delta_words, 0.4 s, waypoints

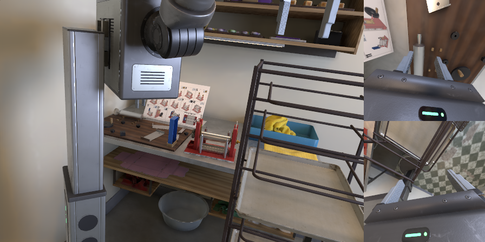R 267 -28 637, 0 100 0, 45 0 -89, 110. L -220 476 1658, 1 100 3, -47 3 -88, 56. Base. Camera 1423, 3 32 95, 99 -10 0

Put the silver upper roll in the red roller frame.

R right 1 L left 59 down 34 away 42 tipnear 1 ccw 9 B500500500
